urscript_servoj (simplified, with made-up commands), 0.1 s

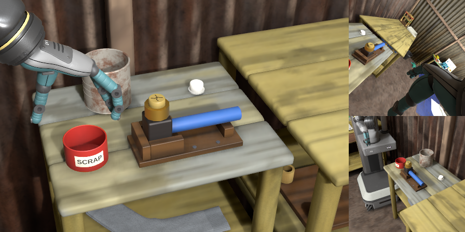R joints 15 -13 -5 117 17 42 -30, 431 -91 256, 0 0 -100, 100 0 0, 81, tips 13 -10 103, 18 89 104, 3 90 105. Torso joints 372. Base. Camera 442 -675 666, 16 79 -59, 98 -19 1
servoj([0.2663, -0.2259, -0.0943, 2.0369, 0.2922, 0.7395, -0.5216])
rq_move(0)
set_thumb([0.013, -0.010, 0.103])
set_index([0.018, 0.089, 0.104])
set_middle([0.003, 0.090, 0.105])
set_torso([0.372])
set_base([0.000, 0.000, 0.0000])

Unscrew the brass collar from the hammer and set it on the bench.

servoj([0.2664, -0.2256, -0.0953, 2.0370, 0.2929, 0.7387, -0.5235])
